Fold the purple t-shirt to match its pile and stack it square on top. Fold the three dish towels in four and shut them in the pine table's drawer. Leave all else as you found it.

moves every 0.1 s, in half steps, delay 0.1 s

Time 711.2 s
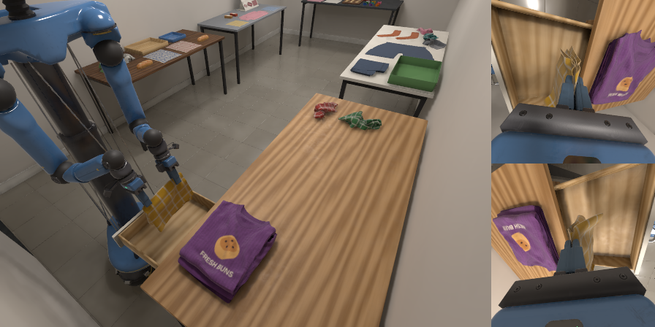C543 R392705413533593481424537554002e302681441 L416709447528593476577463447007e357681523

hold
R504508495 L504508495
R508518487 L506518488
R513526481500498500500 L510528483500498500500
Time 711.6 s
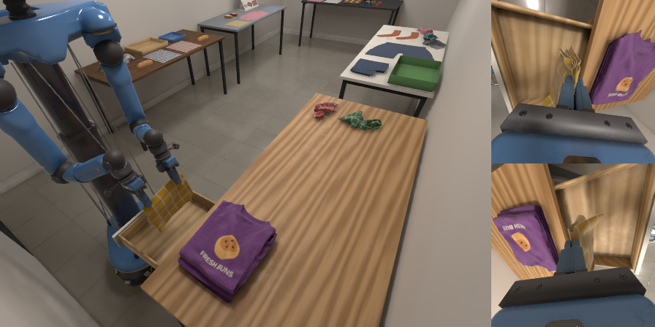C543 R393706413532593481424537553002e302681441 L416709447528593476577463447007e357681523

R517532479 L513534481
R518536477500498500500 L516534481500498500500
R520536479 L518534480
R518536480499498498500 L519536482499498498500
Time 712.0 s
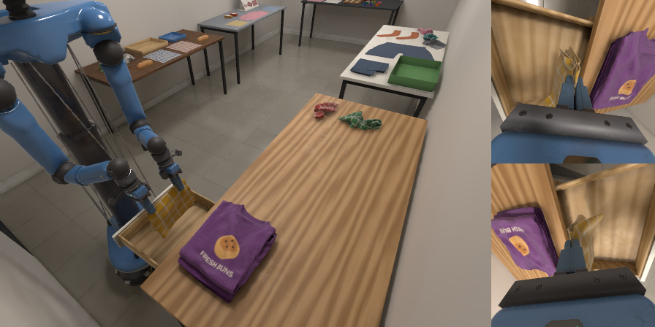C543 R396713408532593482423537553002e304681440 L419717442528593477577463448007e359681520

R519536482 L517536483
R520536483500498500500 L519536485499498498500
R523536484500498500500 L521536485
R525536483 L524536486
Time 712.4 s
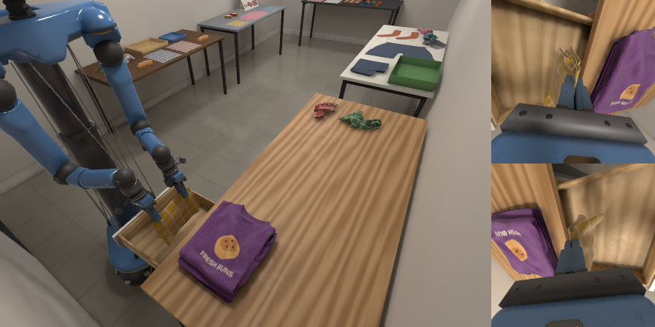C543 R402722404533593482423537551002e308680438 L424726438530593477578462449007e362680517

R526536482 L527536483
R526536484 L527536483
R526536484 L525536483
R518538487 L518538487
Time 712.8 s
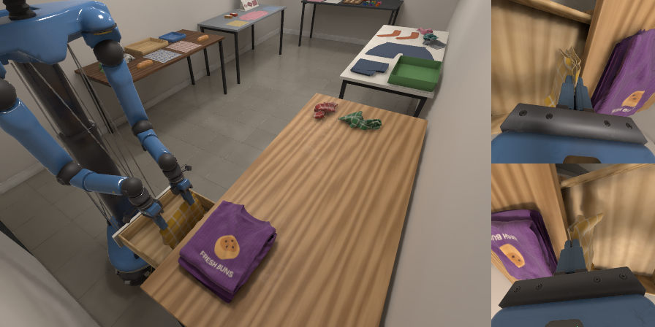C543 R407730400533593483423537551002e312679436 L429734435530593477578463450007e365679513

R511538492 L511538492
R502540499 L502540499
R493538505499500498500 L493538505
R480528514498500497500 L480528514499498498500
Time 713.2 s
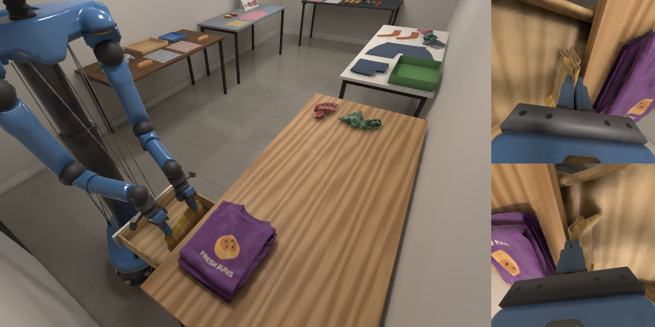C543 R410739398533593483423537551002e315678435 L432743433530593477578463450007e367678510

R469518522497500495500 L472518519498498497500
R461514525 L466514521497500495500
R461514525498500497500 L466512521497500495500
R463518524498500497500 L469516522498500497500
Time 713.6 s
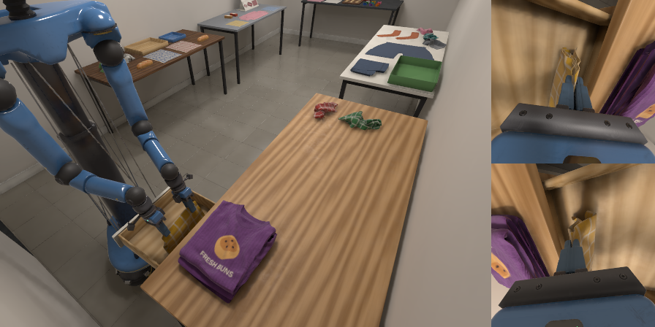C543 R404744402535592481424540551002e307680438 L427748436532592476577460451007e363680515

R466522521498500497500 L469520519496500498500
R468524520498500497500 L471522518498500497500
R469526522498498497500 L474522518498500497500
R470528521 L474522518
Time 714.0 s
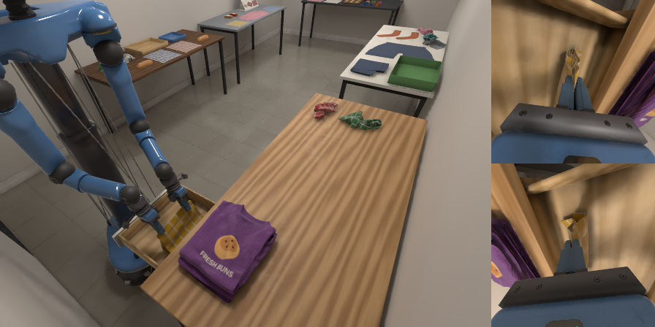C543 R395750408538590479425543550002e296682442 L419753441535590474576457452007e357681523

R469530519 L473526517
R471532518 L474528516
R474532518 L477530516
R473536517501500502500 L479530515501500502500
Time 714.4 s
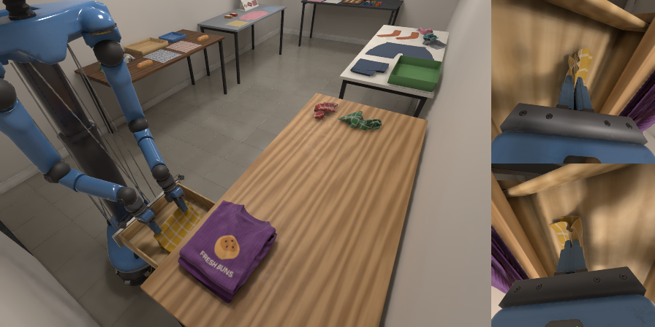C543 R389756412539590479425544549002e291682444 L413759445535590473576456452007e354682527

R476536514 L477532516502500503500
R477538516502500503500 L479534515502500503500
R477540516503500505500 L479534515502500503500
R478540513503500505500 L479534512503500505500
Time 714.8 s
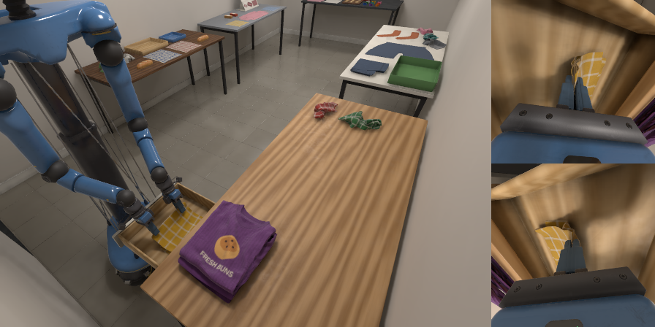C543 R384764415537591480424542550002e289682444 L409765448533591474576458451007e353682528

R481538511503500505500 L481534511503500505500
R484532509 L487526509501500504500
R490522507502500503500 L490518507502500503500
R495510503
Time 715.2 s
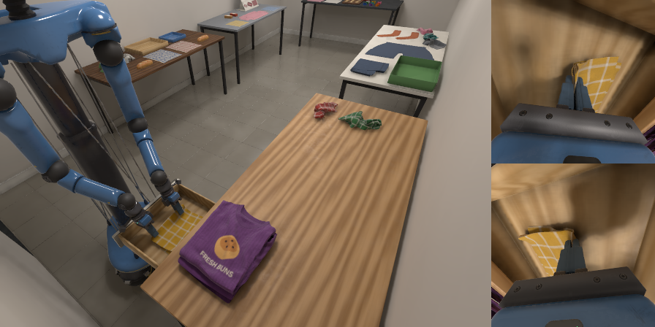C543 R380772418535592482423539551002e290682444 L405773450530592476578461450007e354682527

hold
L501500502
hold
hold
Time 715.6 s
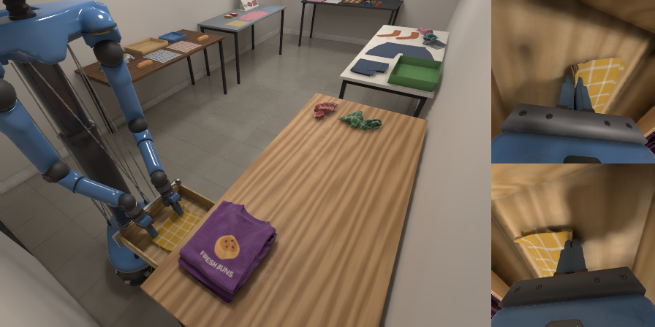C543 R379774418534593483423537551002e290682444 L404774451530593477578462450007e354682527

hold
R500500500498500501512 L500498500500500500507
hold
R500500500500500500500 L498500501
hold
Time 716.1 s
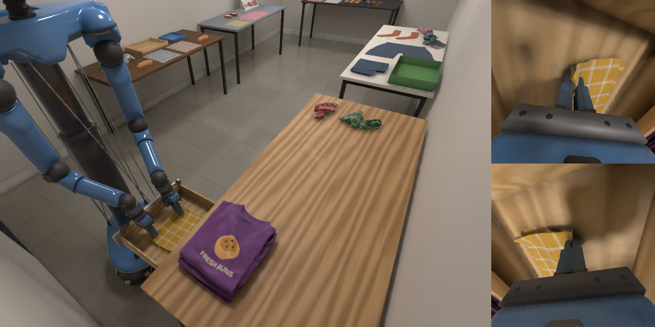C543 R379774418533593482423537551005e290682444 L404774451530593477578462450014e354682527

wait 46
R500500500500500500508 L500500500500500500508
hold
hold
hold
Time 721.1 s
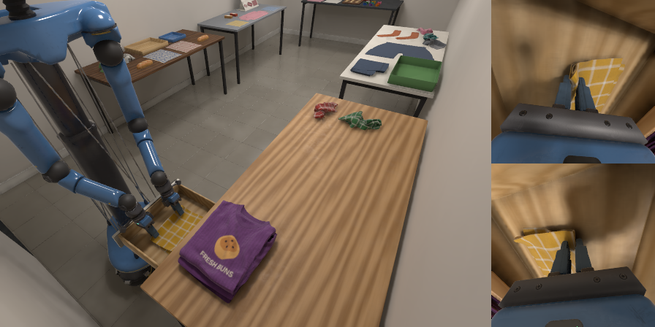C543 R379774418533593482423537551014e290682444 L404774451530593477578462450014e354682527

hold
hold
R498498501500500500506 L500498500500500500506
hold
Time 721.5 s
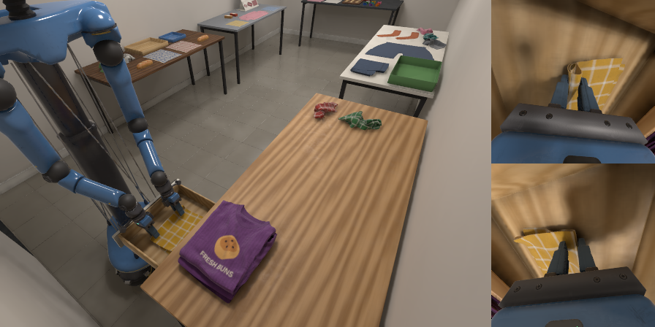C543 R379774418533593482423538551028e290682444 L404774451530593477578462450028e354682527

hold
hold
R494488502501500502500 L495488503501500502500
R487474506502500503503 L489474508501500504503
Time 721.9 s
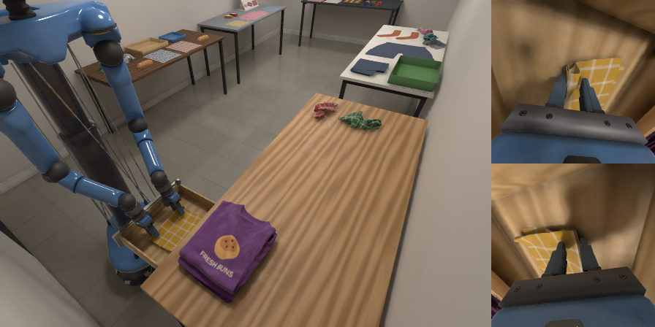C543 R379773419533593483423537551028e290682444 L404773451530593477578463450028e354682527

R482460510501500504500 L484460511503500505500
R482448513502500506500 L482448513505500504500
R481444511502500506500 L482444513505500504500
R483444507500500507504 L486444512507500503504
